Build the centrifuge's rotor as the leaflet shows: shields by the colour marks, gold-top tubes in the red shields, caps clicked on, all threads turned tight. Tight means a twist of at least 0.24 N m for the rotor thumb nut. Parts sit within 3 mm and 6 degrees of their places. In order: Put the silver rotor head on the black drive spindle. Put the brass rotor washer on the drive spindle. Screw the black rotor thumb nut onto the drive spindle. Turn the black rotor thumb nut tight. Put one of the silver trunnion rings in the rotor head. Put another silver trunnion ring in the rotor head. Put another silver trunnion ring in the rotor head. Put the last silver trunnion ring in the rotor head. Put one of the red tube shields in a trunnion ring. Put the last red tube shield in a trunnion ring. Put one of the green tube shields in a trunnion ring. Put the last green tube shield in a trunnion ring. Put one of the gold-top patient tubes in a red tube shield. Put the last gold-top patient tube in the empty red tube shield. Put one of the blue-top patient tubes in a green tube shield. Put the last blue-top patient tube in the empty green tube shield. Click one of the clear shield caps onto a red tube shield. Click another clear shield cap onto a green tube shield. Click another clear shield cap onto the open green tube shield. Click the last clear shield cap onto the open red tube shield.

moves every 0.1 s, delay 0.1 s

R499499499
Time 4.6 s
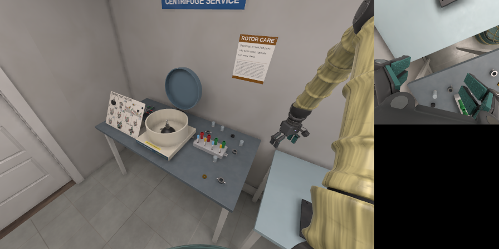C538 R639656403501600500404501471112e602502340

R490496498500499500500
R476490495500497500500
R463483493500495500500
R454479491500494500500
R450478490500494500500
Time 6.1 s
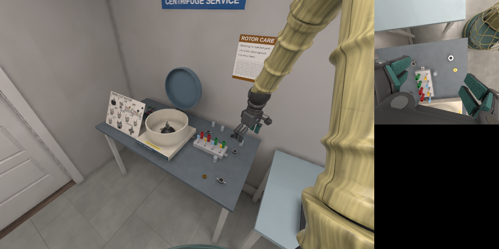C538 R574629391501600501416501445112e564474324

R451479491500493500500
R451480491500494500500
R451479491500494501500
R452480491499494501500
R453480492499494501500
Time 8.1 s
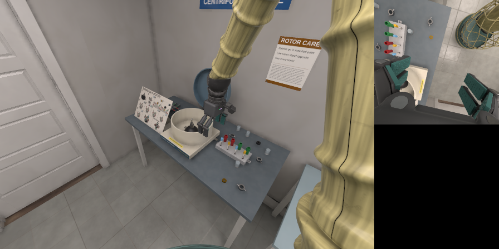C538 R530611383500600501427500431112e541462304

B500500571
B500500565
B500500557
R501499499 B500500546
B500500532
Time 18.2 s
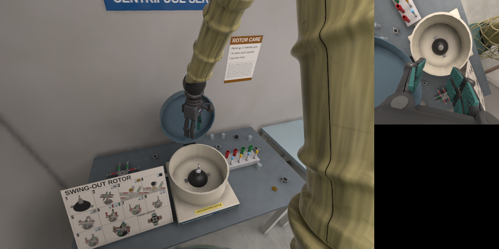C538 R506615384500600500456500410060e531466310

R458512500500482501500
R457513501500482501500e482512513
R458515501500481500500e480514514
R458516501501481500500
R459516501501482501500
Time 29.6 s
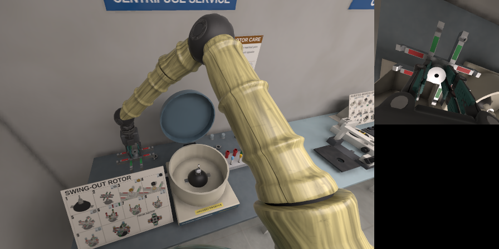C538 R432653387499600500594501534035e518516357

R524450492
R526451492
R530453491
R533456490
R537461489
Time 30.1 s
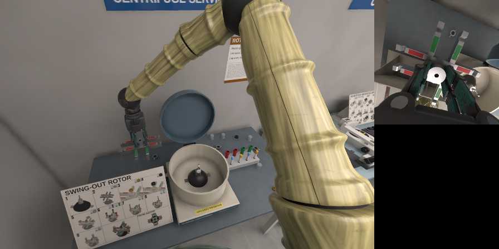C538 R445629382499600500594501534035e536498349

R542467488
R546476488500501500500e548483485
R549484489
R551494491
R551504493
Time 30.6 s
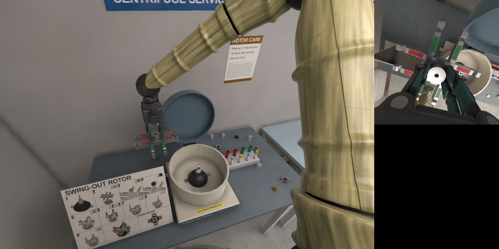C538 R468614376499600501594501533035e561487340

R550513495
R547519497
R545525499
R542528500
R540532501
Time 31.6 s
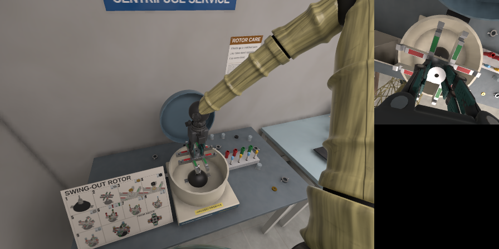C538 R514644376499600500595501532035e587495342

R505517500
R501510499
R499505500
R499505499
hold
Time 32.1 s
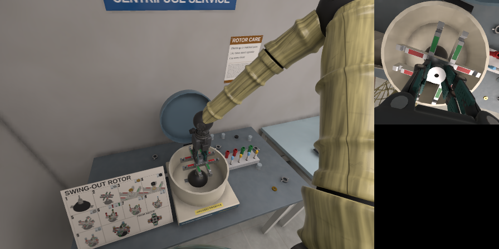C538 R518654376499600500595501532035e584500347

hold
hold
hold
hold
hold
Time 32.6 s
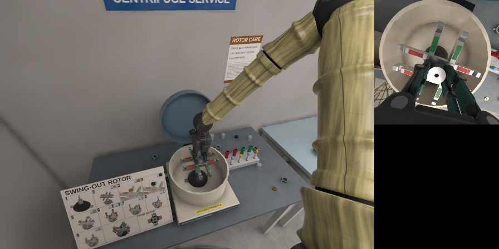C538 R518655376499600500595501532035e584501347

hold
R498501497
R497505495
R498509496
R499511498
R500512499
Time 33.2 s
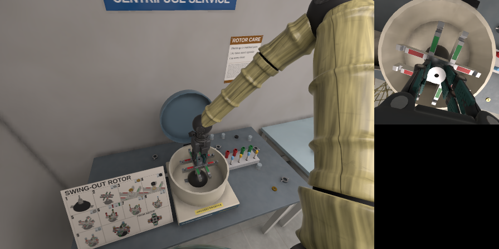C538 R517658375499600500595500532035e581501349

R500511499
R500510500
R499509499
R500505499
hold
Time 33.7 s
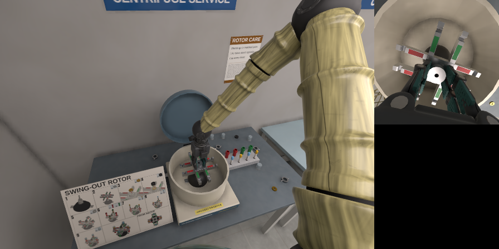C538 R517666375499600500595501532035e576505353

hold
hold
hold
hold
R499497499
hold
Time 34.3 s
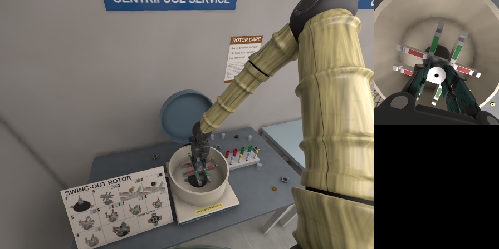C538 R517666375499600500595501532035e576505353

hold
hold
R500503499
R500508499
R499511499
R500510499
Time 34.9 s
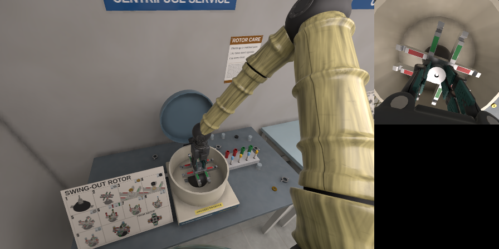C538 R517669375499600500595501532035e574506354

R500506499
hold
hold
hold
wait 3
R500498499500501500500
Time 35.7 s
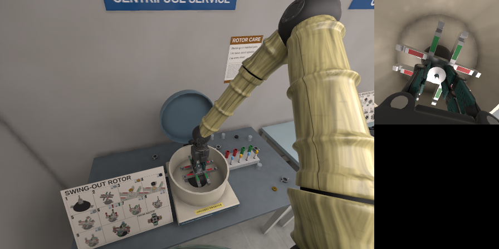C538 R517672375499600500595501532035e571508355

R500500499500501500519
hold
hold
hold
R499498500500501500496
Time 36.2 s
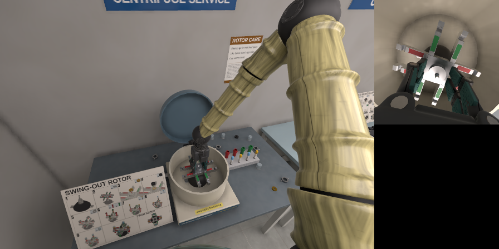C538 R517672375499600500595501531054e571508356

R500484500500502500500
R501468499500504500500e522483484
R506456498500510500500e530476475
R514453498500515500500
R525458497500517500500
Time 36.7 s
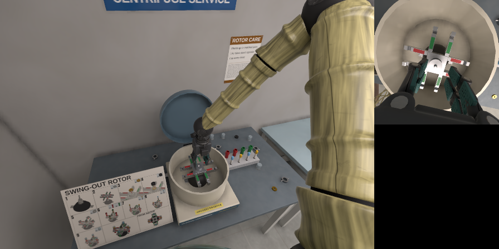C538 R519657375499600501598501521050e579501349

R536465496499519500500
R545478495499519500500
R551489495500518499500
R552498494500518499500
R552504494499519499500
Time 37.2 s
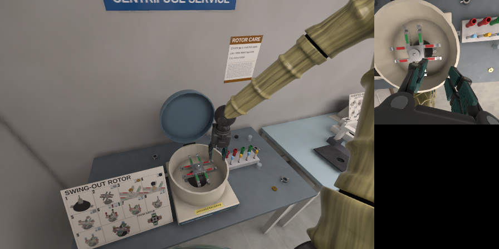C538 R538644372499600501599501490050e598490331

R552510494499519499500e524500485
R552514494500518499500
R551517494500518499500
R550519495500518499500
R548521495500518499500
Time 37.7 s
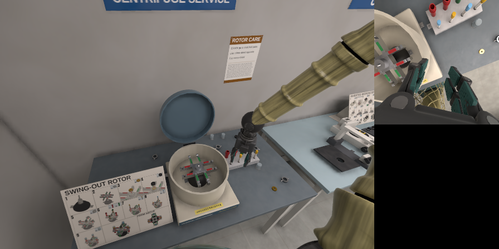C538 R569651369499600501589501454050e611490323

R548522495500519499500
R548524495500519499500
R548525495500518499500
R546527495500518499500
R545528496500518499500
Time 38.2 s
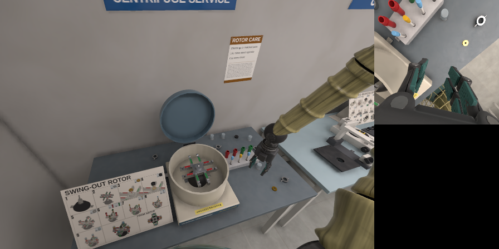C538 R595664366499600501568501426050e618495323

R544529497500518499500e515520508
R543530497500518499500e517523508
R542532497500518500500e514525510
R540534497500518500500e513527512
R535536499500518499500e511530515
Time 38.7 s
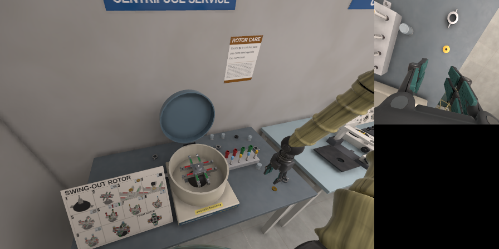C538 R619681364499600500539501408050e627507326

R530538499500517499500e509532517
R520535500501511499500e504530518
R511529500e499525517
R503522500
R499514499
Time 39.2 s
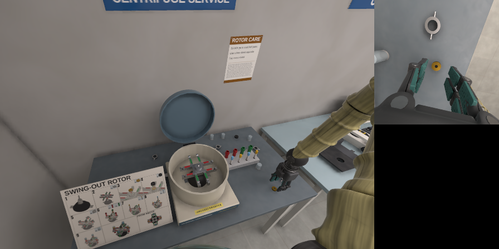C538 R630698364500600500519501402050e633524333

R498506500
hold
hold
hold
hold
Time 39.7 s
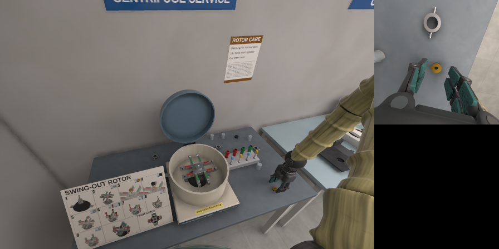C538 R631702364500600501520501402050e632527337

hold
hold
hold
hold
hold
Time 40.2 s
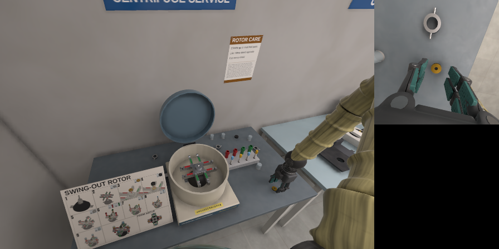C538 R630702364500600501520501402050e632527337

R500507500
R500515501
R500516501
R500512500
hold
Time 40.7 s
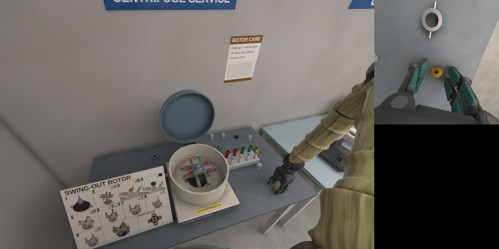C538 R630708364500600501520501402050e631531339

hold
R499499500
R499500500500500500464
hold
hold
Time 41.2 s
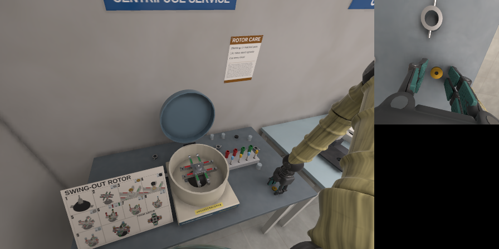C538 R630709364500600501520501402044e631533341

hold
hold
hold
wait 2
R497483500
R492467502
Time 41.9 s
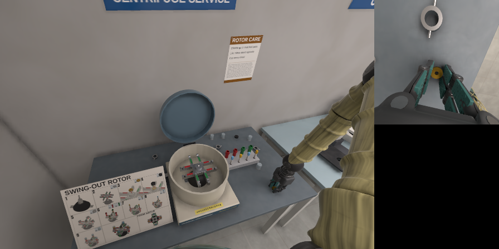C538 R630708364500600501520501402024e631533341

R479460506
R466462509
R457464512
R455467511
R455468508
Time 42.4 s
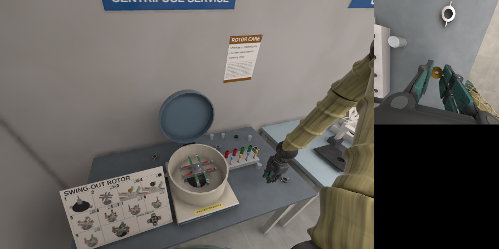C538 R615688369500600501520501402024e619515338

R454469507
R456469505
R457469503
R455468499
R454468495
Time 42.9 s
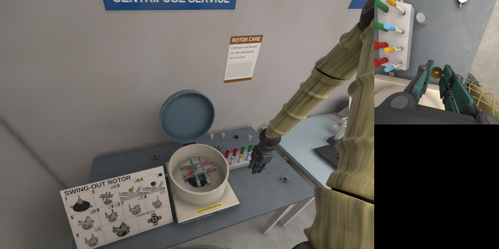C538 R591671372500600501520501402024e603500338

R452469494
R452474495
R450480497
R448485497
R446489499
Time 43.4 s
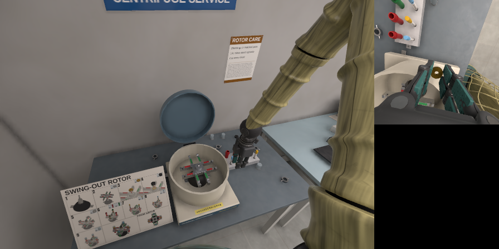C538 R565657370501600501520501402024e584487334

R445493501
R445497503
R445500505
R446503507
R448505508
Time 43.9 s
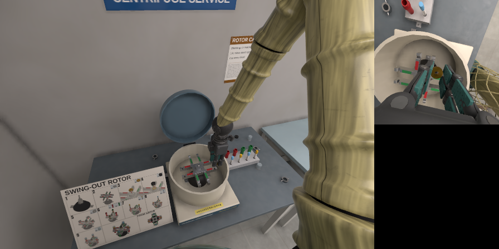C538 R535655371501600501519501402024e561484337

R455507507
R465508506
R480509503
R493509502
R499509500
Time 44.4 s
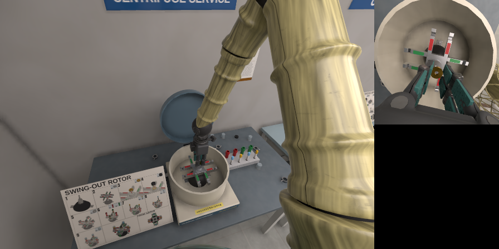C538 R517659374501600501520501402024e545488342

R500508500
R500505500
hold
hold
R500499500
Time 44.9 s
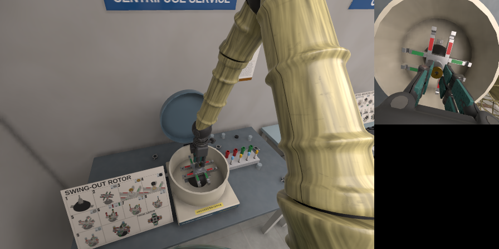C538 R517662375500600501520501402024e543491344

hold
hold
hold
R500502501
R500505502
R500507502
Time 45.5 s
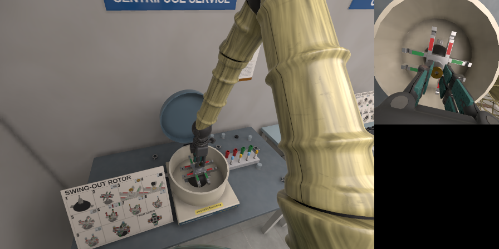C538 R517662375500600501520501402024e543491344

R500507501
R500504500
hold
hold
hold
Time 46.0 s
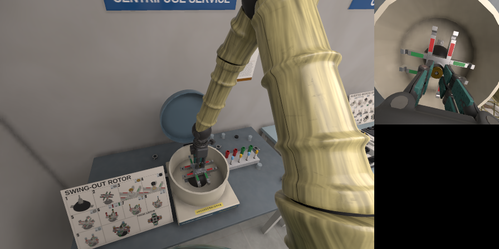C538 R517665375500600501520501402024e542493346

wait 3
R500502500
R500504500500500500520
R499503500
hold
hold
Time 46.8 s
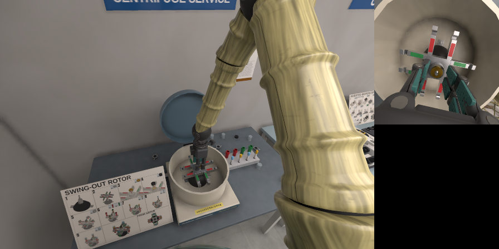C538 R517666375500600501520501402045e541494346

R501498501500500500509
R506488506
R512478514
R523478524
R533484534
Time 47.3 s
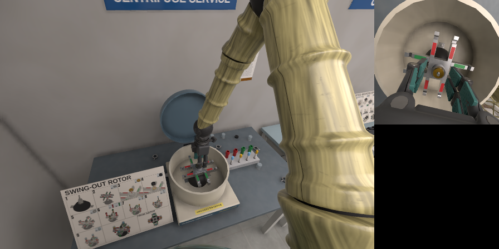C538 R520662378500600501520501402053e548492344

R537490539
R538493539
R539495537500498500500
R540497536500495500500
R541501535501493499500
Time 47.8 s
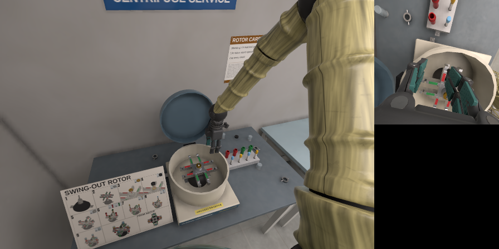C538 R540656398500600500521500402053e575495345

R542504535501492499500
R540508534500492500500
R540513534500492500500
R538517534501493499500
R535520535501493499500e525534511
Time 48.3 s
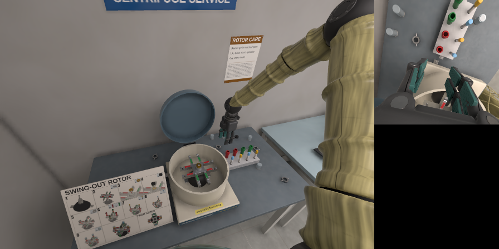C538 R562659417500600500535500406053e596509349

R532522537501492500500e524538512
R531524537501492500500e518539513
R529525538501492500500
R527525539501492500500
R526525540501492500500
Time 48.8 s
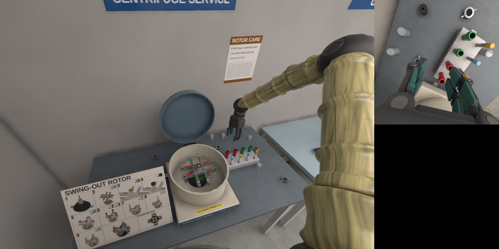C538 R580672437500600499548500412053e607530355

R525524540502492500500
R525524541502492500500
R524524542502493500500
R522525542
R520525540
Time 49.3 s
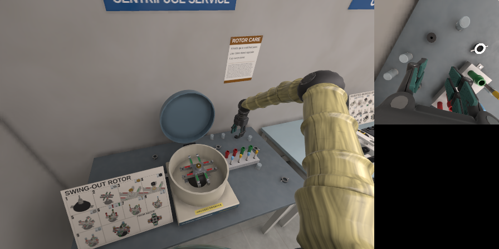C538 R595685460499600500561500421053e607556364

R516523532e475546516
R511520523
R503516513
R499514504
R496508501
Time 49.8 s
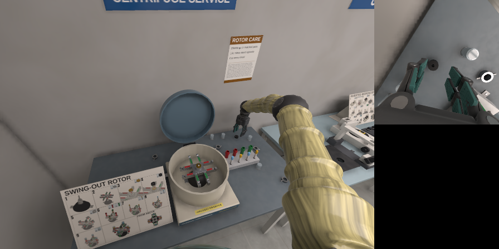C538 R604697474499600500561500421053e598579370

R497503500
hold
hold
hold
hold
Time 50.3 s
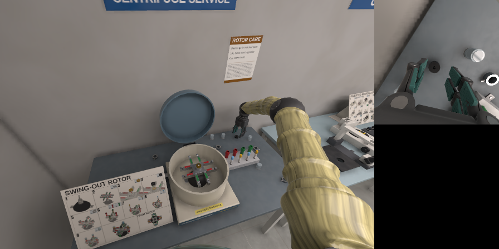C538 R603700475500600501561501421053e597581370

hold
R498510502500499500500
R496520504
R497522503
R498516501
R499507499
